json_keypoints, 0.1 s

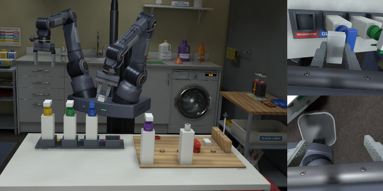R 307 -259 356, 0 0 -100, 0 -100 0, 110. L 460 209 254, 12 -23 -97, 46 -85 26, 30. Base. Camera 1868 1034 635, -90 -38 -22, -40 91 5
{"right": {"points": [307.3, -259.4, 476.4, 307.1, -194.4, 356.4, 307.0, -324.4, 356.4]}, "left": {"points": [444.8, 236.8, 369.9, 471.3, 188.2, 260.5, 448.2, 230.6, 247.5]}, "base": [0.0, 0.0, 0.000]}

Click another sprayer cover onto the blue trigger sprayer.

{"left": {"points": [460.5, 210.8, 373.0, 480.8, 174.5, 260.0, 471.3, 191.6, 254.6]}, "base": [-0.1, 0.2, 0.000]}
